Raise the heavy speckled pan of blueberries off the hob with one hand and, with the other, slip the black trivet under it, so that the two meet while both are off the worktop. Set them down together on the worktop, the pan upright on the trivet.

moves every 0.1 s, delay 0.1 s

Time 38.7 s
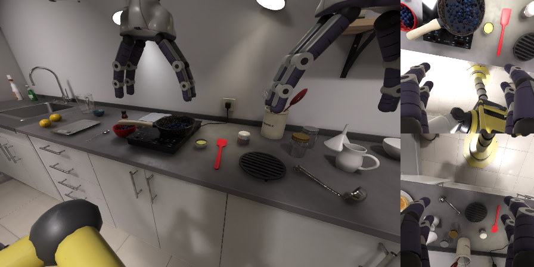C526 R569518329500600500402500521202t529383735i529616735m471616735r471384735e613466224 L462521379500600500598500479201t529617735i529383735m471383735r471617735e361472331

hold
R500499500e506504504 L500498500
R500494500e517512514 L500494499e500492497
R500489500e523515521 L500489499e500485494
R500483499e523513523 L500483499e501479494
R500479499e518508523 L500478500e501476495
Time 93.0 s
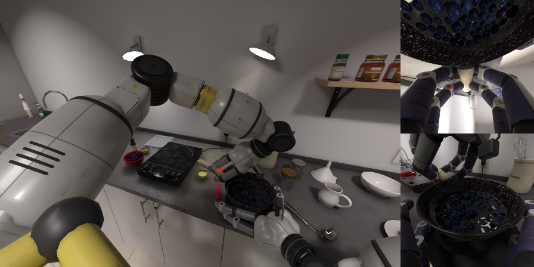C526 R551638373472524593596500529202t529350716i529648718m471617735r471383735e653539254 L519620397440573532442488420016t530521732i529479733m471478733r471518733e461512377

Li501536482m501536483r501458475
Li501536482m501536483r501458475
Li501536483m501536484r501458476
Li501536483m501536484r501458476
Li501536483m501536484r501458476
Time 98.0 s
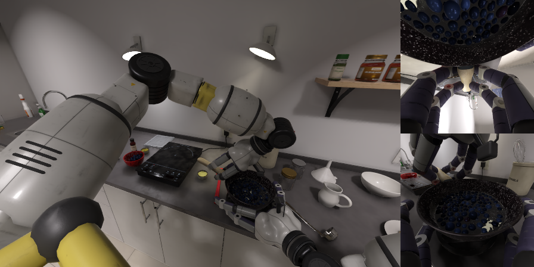C526 R552633373472524593596500528202t529350716i529648718m471599740r471401739e653536253 L519616397441574532441488420016t530521732i529479733m471478733r471518733e460511376

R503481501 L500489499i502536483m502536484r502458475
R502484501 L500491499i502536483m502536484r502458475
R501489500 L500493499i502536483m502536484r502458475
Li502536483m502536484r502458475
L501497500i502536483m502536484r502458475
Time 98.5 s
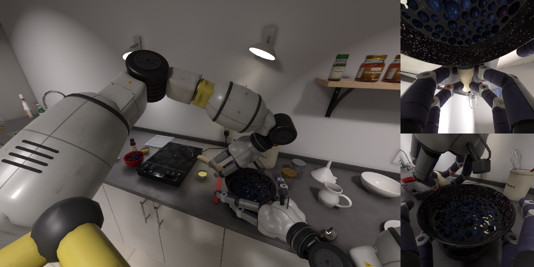C526 R553625373472524593596500529202t529350716i529648718m471583743r471417742e653529249 L519613397441574533441488420016t530521732i529479733m471478733r471518733e459509376

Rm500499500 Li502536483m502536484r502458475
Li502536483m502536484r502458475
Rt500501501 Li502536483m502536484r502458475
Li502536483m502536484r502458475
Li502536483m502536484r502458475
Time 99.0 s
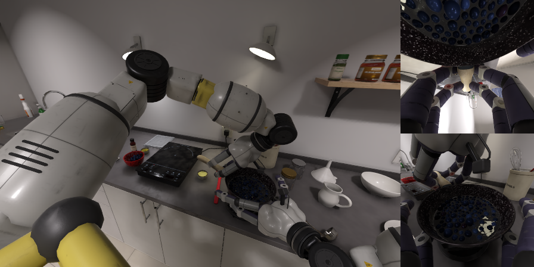C526 R553626373472524593596500529202t529351716i529648718m471582743r471417742e653529249 L519613397441574532441488420016t530521732i529479733m471478733r471518733e459509376

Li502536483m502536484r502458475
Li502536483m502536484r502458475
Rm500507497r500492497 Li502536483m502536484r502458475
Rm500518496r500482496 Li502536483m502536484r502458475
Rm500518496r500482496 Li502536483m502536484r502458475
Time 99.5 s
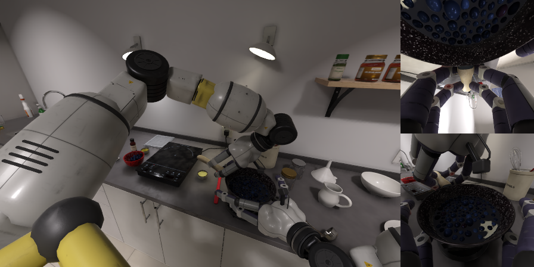C526 R553626373472524593596500529202t529351717i529648718m471585742r471414741e653529249 L519613397441574533441488420016t530521732i529479733m471478733r471518733e459509376

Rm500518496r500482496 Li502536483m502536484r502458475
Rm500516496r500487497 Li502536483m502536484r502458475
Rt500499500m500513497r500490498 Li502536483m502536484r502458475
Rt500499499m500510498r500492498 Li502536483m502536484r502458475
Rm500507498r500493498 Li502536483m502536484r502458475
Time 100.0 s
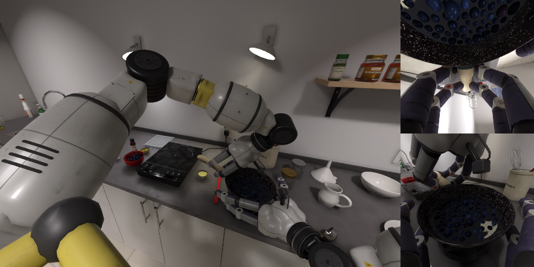C526 R553626373472524593596500529202t529351717i529648718m471611736r471390736e653529249 L519613397441574533441488420016t530521732i529479733m471478733r471518733e459509376

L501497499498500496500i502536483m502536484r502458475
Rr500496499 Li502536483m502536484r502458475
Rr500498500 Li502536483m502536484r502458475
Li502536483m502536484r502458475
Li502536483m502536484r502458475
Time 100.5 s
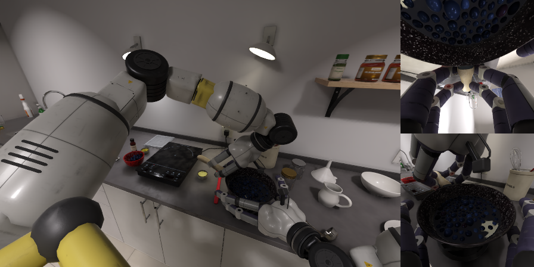C526 R553626373472524593596500529202t529350716i529648718m471617734r471383734e653529249 L519613397441574533441489420016t530521732i529479733m471478733r471518733e458509376

Li502536483m502536484r502458475
R497504500 Li502536483m502536484r502458475
R495509500 Li502536483m502536484r502458475
R493517499 Li502536483m502536484r502458475
R493520499 L500498500i502536483m502536484r502458475
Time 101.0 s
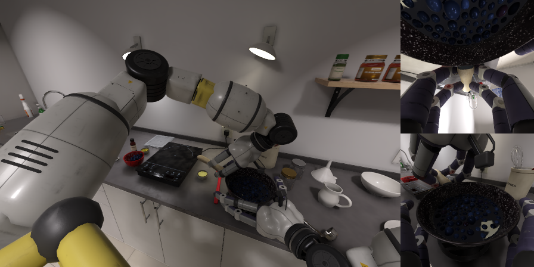C526 R552628373472524593596500528202t529350716i529648718m471617734r471383735e652530250 L519613397441574533441489420016t530521732i529479733m471478733r471518733e458509376

R495520499 Li502536483m502536484r502458475
R498517500 Li502536483m502536484r502458475
R500513500 Li502536483m502536484r502458475
R500508499 Li502536483m502536484r502458475
Li502536483m502536484r502458475
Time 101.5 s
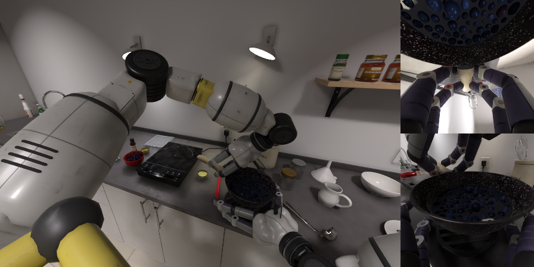C526 R550637373472524593596500528202t529350716i529648718m471617734r471383735e652538255 L519613397441574533441489420016t530521732i529479733m471478733r471518733e458509376

R499501500 Li502536483m502536484r502458475
Li502536483m502536484r502458475
R500500500 Li502536483m502536484r502458475
Rm500499499r500499498 Li502536483m502536484r502458475
Rm500485504r500511503 Li502536483m502536484r502458475
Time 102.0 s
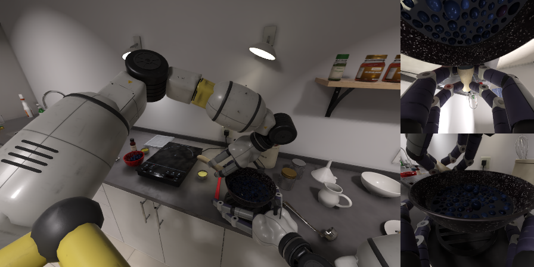C526 R550638373472524593596500528202t529350716i529648718m471617734r471383735e652539255 L519613397441574533441489420016t530521732i529479733m471478733r471518733e458509376

Rm500482505r500518505 Li502536483m502536484r502458475
Rm500482505r500518505 Li502536483m502536484r502458475
Rm500482504r500518504 Li502536483m502536484r502458475
Rm500482503r500518503 Li502536483m502536484r502457475
Rm500482503r500518503 Li502536483m502536484r502457475
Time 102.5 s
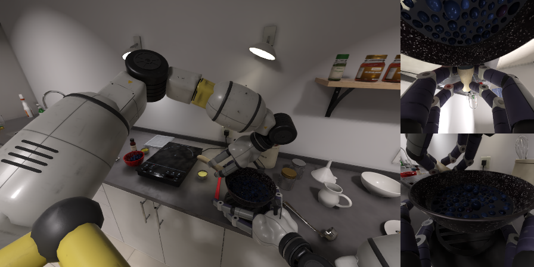C526 R550638373472524593596500528202t529350716i529648718m471599739r471399738e652539255 L519613397441574533441489420016t530521732i529479733m471478733r471518733e458509376

Rm500482503 Li502536483m502536484r502458475
Li502536483m502536484r502458475
Li502536483m502536484r502457475
Li502536483m502536484r502457475
Li502536483m502536484r502457475
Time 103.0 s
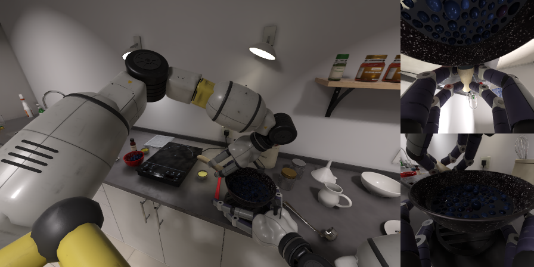C526 R550638373472524593596500528202t529350716i529648718m471598739r471400739e652539255 L519613397441574533441489420016t530521732i529479733m471478733r471518733e458509376

Li502536483m502536484r502457475
Li502536483m502536484r502457475
Li502536483m502536484r502457475
Li502536483m502536484r502457475
R500498500 Li502536483m502536484r502457475
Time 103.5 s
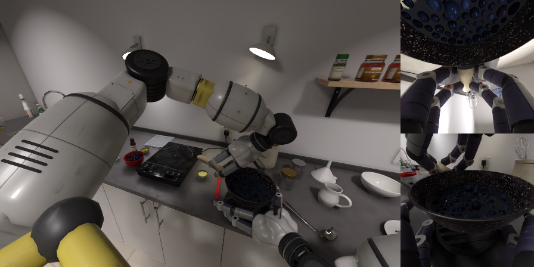C526 R550638373472524593596500528202t529350716i529648718m471598739r471400739e652539255 L519613397441574533441489420016t530521732i529479733m471478733r471518733e458509376

R500496500 Li502536483m502536484r502457475
R500493500 Li502536483m502536484r502457475
R500491499 Li502536482m502536484r502457474
R500490499 Li502536482m502536484r502457474
R500490499 Li502536482m502535484r502457474
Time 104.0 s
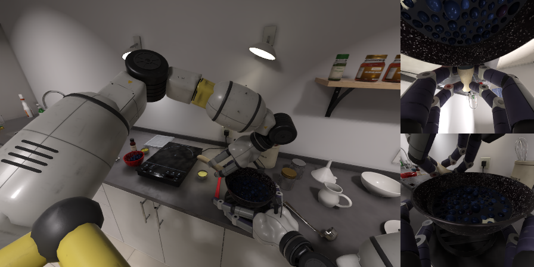C526 R550636373472524593596500529202t529350716i529648718m471598739r471400739e652538254 L519613397441574533441489420016t530521732i529479733m471478733r471518733e458509376

Li502536482m502535484r502457474
R500497500 Li502536482m502535484r502457474
Li502536482m502535484r502457474
Li502536482m502535484r502457474
R500498499 Li502536482m502535484r502457474
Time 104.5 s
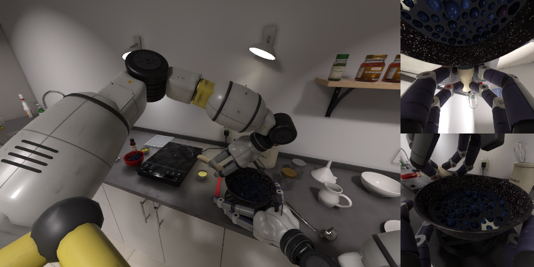C526 R550634373472524593596500529202t529350716i529648718m471598739r471400739e652536253 L519613397441574533441489420016t530521732i529479733m471478733r471518733e458509376

R501495499 Li502536482m502535484r502457474
R503490499 Li502536482m502535484r502457474
R505485500 Li502536482m502535484r502457474
R507482500 Li502536482m502535484r502457474
R506483500 Li502536482m502535484r502457474
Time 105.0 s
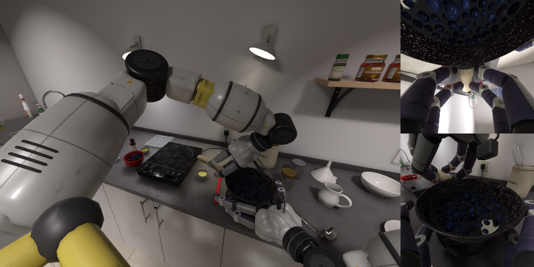C526 R551630373472524593596500528202t529350716i529648718m471598739r471400739e652533252 L519613397441574533441489420016t530521732i529479733m471478733r471518733e458509376

R504488499 Li502536482m502535484r502457474
Li502536482m502535484r502457474
R500497500 Li502536482m502535484r502457474
R500499500 Li502536482m502535484r502457474
Li502536482m502535484r502457474
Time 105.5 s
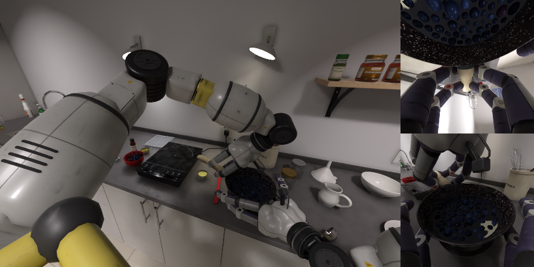C526 R553626373472524593596500529202t529350716i529648718m471598739r471400739e653529249 L519613397441574533441489420016t530521732i529479733m471478733r471518733e458509376

L501498499i502536482m502535484r502457474
L501501499i502536482m502535484r502457474
L501505499i502536482m502535484r502457474
L500507499i502536482m502536484r502457474
L500506499i502536482m502535484r502457474
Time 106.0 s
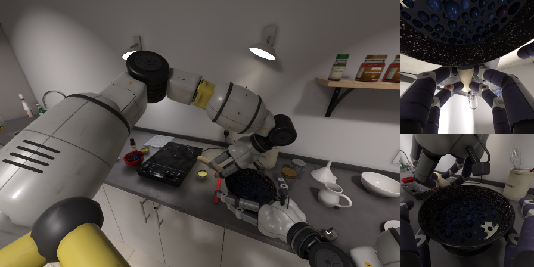C526 R553626373472524593596500529202t529350716i529648718m471598739r471400739e653529249 L519615397441574533441489420016t530521732i529479733m471478733r471518733e459510376

L501504499i502536482m502535484r502457474
L501502499i502536482m502535484r502457474
Li502536482m502535484r502457474
Li502536482m502535484r502457474
Li502536482m502536484r502457474
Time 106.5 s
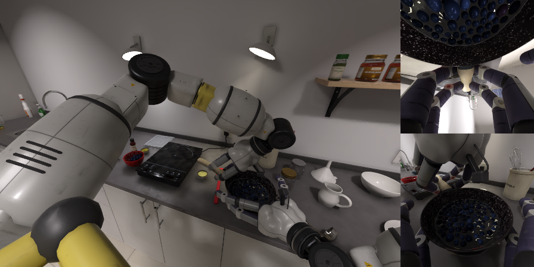C526 R553626373472524593596500529202t529350716i529648718m471598739r471400739e653529249 L519617397441574533441489420016t530521732i529479733m471478733r471518733e459512377

Li502536482m502536484r502457474
Li502536482m502535484r502457474
Li502536482m502535484r502457474
Li502536482m502535484r502457474
L500497498i502536482m502535484r502457474
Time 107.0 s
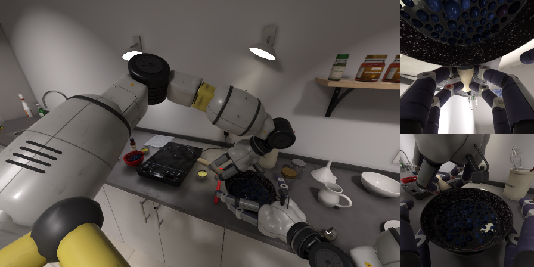C526 R553626373472524593596500529202t529350716i529648718m471598739r471400739e653529249 L519617397441574533441489420016t530521732i529479733m471478733r471518733e459511377

Li502536482m502535484r502457474
L500497499498500498500i502536482m502535484r502457474
Li502536482m502535484r502457474
Li502536482m502535484r502457474
L501498499i502536482m502535484r502457474
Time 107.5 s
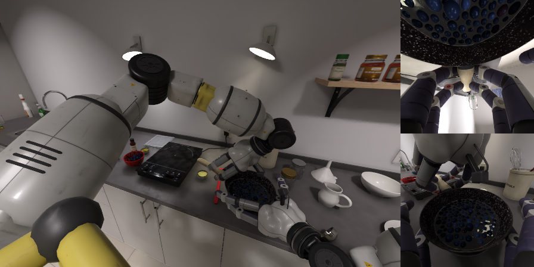C526 R553626373472524593596500529202t529350716i529648718m471598739r471400739e653529249 L519617397441574533441488420016t530521732i529479733m471478733r471518733e459511377

Li502536482m502535484r502457474
Li502536482m502535484r502457474
Li502536482m502535484r502457474
L500499499i502536482m502535484r502457474
Li502536482m502535484r502457474
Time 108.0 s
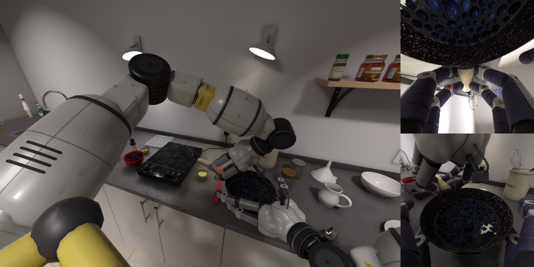C526 R553626373472524593596500529202t529350716i529648718m471598739r471400739e653529249 L519617397441574533441488420016t530521732i529479733m471478733r471518733e459512377

Li502536483m502536484r502457474
Li502536483m502535484r502457474
Li502536483m502535484r502457474
Li502536483m502535484r502457474
Li502536483m502536484r502457474
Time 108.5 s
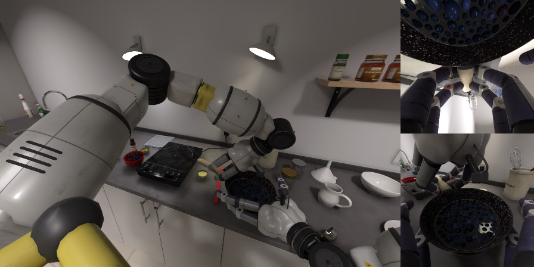C526 R553626373472524593596500529202t529350716i529648718m471598739r471400739e653529249 L519617397441574532441489420016t530521732i529479733m471478733r471518733e459512377

Li502536483m502536484r502457474
Li502536483m502535484r502457474
Li502536483m502535484r502457474
R500500499 L500500500i502536483m502535484r502457474
R500502499 L500502500i502536483m502536484r502457474
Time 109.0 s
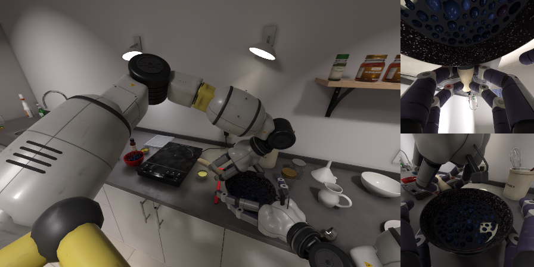C526 R553626373472524593596500529202t529350716i529648718m471598739r471400739e653529249 L519617397441574532441489420016t530521732i529479733m471478733r471518733e459512377

R500505500 L500505499i502535483m502536484r502457474
R500508500 L501507499i502535483m502535484r502457474e505503500
R500511499 L501510499i502535483m502535484r502457474
R500512499 L501511499i502535483m502535484r502457474
R499512499 L500511499i502535483m502535484r502457474
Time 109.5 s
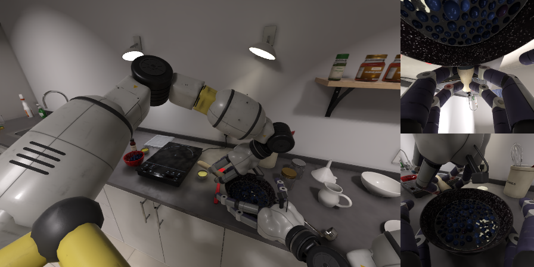C526 R553631373472524593596500528202t529350716i529648718m471598739r471400739e653532250 L519622397441574532441488420016t530521732i529479733m471478733r471518733e460513377

R499511499 L500510500i502535483m502535484r502457474
R500509499 L500509499i502535483m502535484r502457474
R500508500 L500507499i502535483m502535484r502457474
R500506500 L500506499i502535483m502535484r502457474
R500504500 L501504500i502535483m502535484r502457474
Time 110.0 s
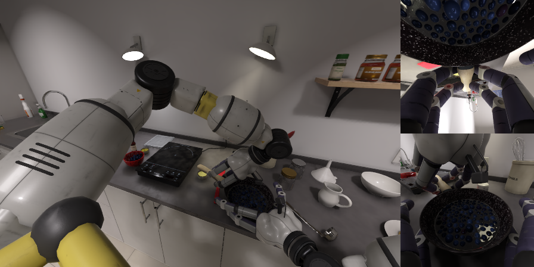C526 R553636373472524593596500529202t529350716i529648718m471598739r471400739e654538252 L519628397441574532441488420016t530521732i529479733m471478733r471518733e462516378

R500502499 Li502535483m502535484r502457474
L500499499i502535483m502535484r502457474
Li502535483m502535484r502457474
Lt499479490i502535483m502535484r502457474
L501498500i502535483m502535484r502457474
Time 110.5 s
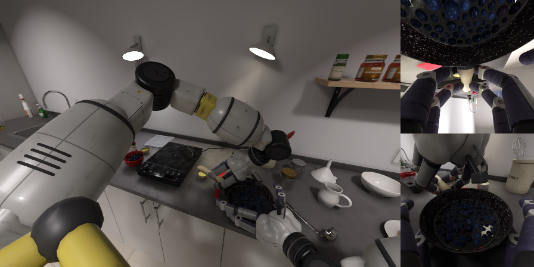C526 R553638373472524593596500529202t529350716i529648718m471598739r471400739e654539253 L519629397441574532441489420016t530521732i529479733m471478733r471518733e462517379

Li502535483m502535484r502457474
Li502535483m502535484r502457474
Li502535483m502535484r502457474
Rm500499502r500501502 Li502535483m502535484r502457474
Rm500495503r500505503 Li502535483m502535484r502457474
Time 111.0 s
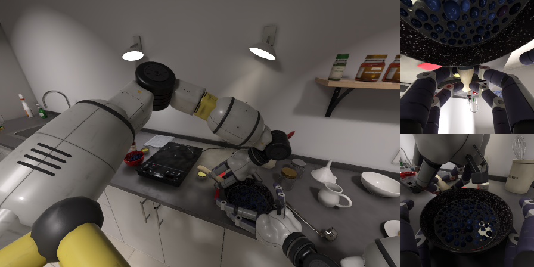C526 R553638373472524593596500528202t529350716i529648718m471598739r471400739e654539253 L519629397441574532441489420016t529521732i529479733m471478733r471518733e462517379

Rm500493503r500507503 Li502535483m502535484r502457474
Rm500494503r500506503 Li502535483m502535484r502457474
Rm500497502r500504502 Li502535483m502535484r502457474
Rm500499502r500501502 Li502535483m502535484r502457474
Li502535483m502535484r502457474
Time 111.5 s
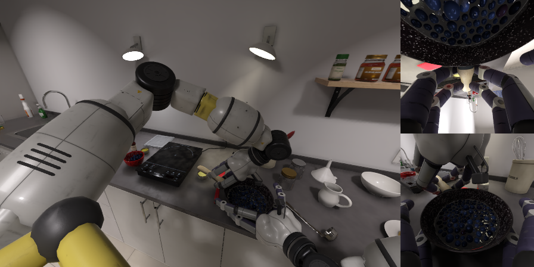C526 R553637373472524593596500528202t529350716i529648718m471600741r471399741e654539253 L519629397441574532441489420016t529521732i529479733m471478733r471518733e462517379

Rm500511497r500488497 Li502535483m502535485r502457474
Rm500517494r500482494 Li502535483m502535485r502457474
Rr500482493 Li502535483m502535485r502457474
R500501500m500507496r500493496 Li502535483m502535484r502457474
Rm500503497r500497497 Li502535483m502535484r502457474
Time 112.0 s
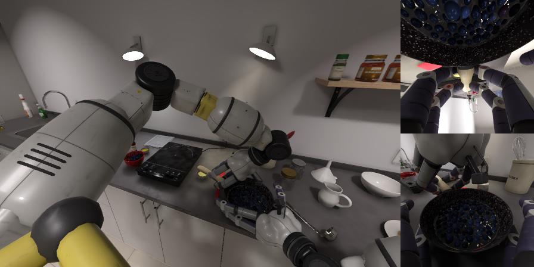C526 R553637373472524593596500529202t529350716i529648718m471616737r471381735e654539253 L519629397441574532441489420016t529521732i529479733m471478733r471518733e462517379

Rm500502498r500500499 Li502535482m502535484r502457473
Rm500499499r500502500 Li502535483m502535485r502457474
Rm500497500r500504501 Li502535483m502535485r502457474
L500501500500499501500t499482492i502530486m502530487r502462478
R500499500m500499500r500503500 Lt500492497i501513495m501513495r501483492
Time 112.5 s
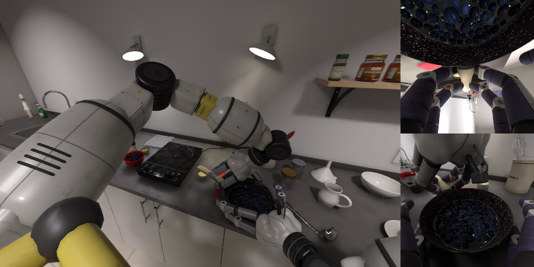C526 R553638373472524593596500529202t529350716i529648718m471614735r471383735e654539253 L519629397441574533441489420016t529521732i529479733m471478733r471518733e462517379

R500497499 L500500499499500499500t500501500i500499500m500499500r500501500
R500496497 Lt500503500i500496500m500497500r500503500
R501496494 Lt500505500i500495500m500496500r500505500
R504497491e501493496 Lt500516501i500484500m500484501r500521501
R505496488e504492493 Lt500529501i500469500m500468501r500537500
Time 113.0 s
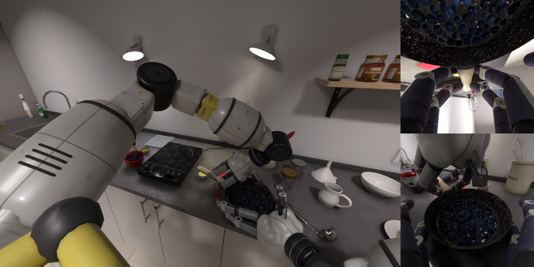C525 R553636372472524593596500528202t529350716i529648718m471614735r471386735e654538252 L519629397440573533442488420025t529525733i529475733m471474733r471521733e463517379

R504494483 Lt500527502i500467501r500534501
R506493480 Li500481501m500482501r500519501
R507493479 L501500500m500495501
R507492479 Li500501500
R506491479 Li500501500r500499500
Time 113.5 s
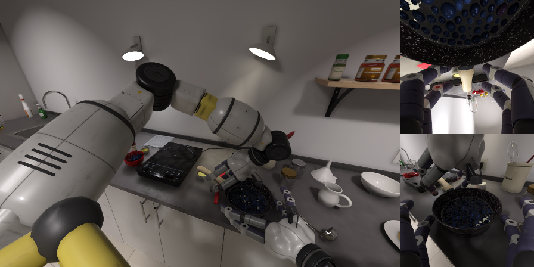C526 R556633362472524593596500528202t529350716i529648718m471614735r471386735e658534246 L519629397441574532442488420085t529555735i529444734m471444735r471556735e462517379

R506492479
R507492479 L500495501
R506492479 L501489501
R506491479 L502480502
R506491479 L502474502
